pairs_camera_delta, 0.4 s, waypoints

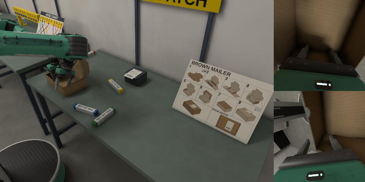R -476 -21 1216, -27 94 19, 58 1 81, 71. L -563 -95 1392, 2 81 58, -69 44 -58, 70. Base. Camera 758, -1 -81 -59

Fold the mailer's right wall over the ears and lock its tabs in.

R: position x=+15 y=+10 z=-15 rotation rx=-3.5 ry=+1.4 rz=-0.2 grip=-1 | L: position x=-7 y=+6 z=+13 rotation rx=+0.1 ry=-0.3 rz=+0.0 grip=+1 | base forward=+0 left=+0 turn_left=-0.1
